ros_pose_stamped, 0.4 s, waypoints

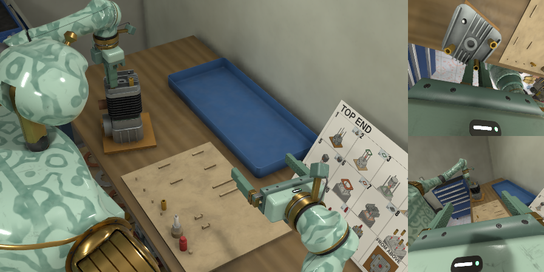R 424 -199 389, 24 97 -7, 97 -24 -9, 110. L 474 456 228, 0 0 -100, -11 -99 0, 12. Base. Camera -153 -722 1109, 49 60 -64, 77 -64 -1
right_pose: {position: {x: 0.4236, y: -0.1993, z: 0.3889}, orientation: {x: -0.594, y: -0.426, z: -0.517, w: 0.444}}
right_gripper: {position: 0.1100}
left_pose: {position: {x: 0.4741, y: 0.4559, z: 0.2280}, orientation: {x: 0.999, y: -0.055, z: -0.002, w: 0.000}}
left_gripper: {position: 0.0121}
base: {forward: 0.0000, left: 0.0000, turn_left: 0.000}

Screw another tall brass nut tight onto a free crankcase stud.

right_pose: {position: {x: 0.4234, y: -0.1998, z: 0.3889}, orientation: {x: -0.594, y: -0.426, z: -0.517, w: 0.444}}
left_pose: {position: {x: 0.4738, y: 0.4552, z: 0.2274}, orientation: {x: 0.969, y: -0.246, z: 0.004, w: -0.001}}
left_gripper: {position: 0.0000}
